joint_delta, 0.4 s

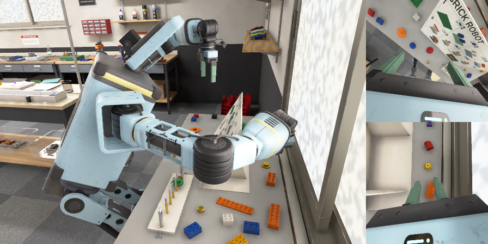R joints 116 63 -86 91 109 -63 129, 589 -313 122, 24 50 -83, 95 -31 9, 33. L joints 153 15 -90 84 -60 101 -108, 472 35 356, 0 0 -100, 0 -100 0, 110. Torso joints 345. Base. Camera 46 -1022 638, 25 88 -41, 96 -29 -5

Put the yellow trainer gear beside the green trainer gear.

R459421449448495607580500 L501500501499501501500500 T499 B500500500
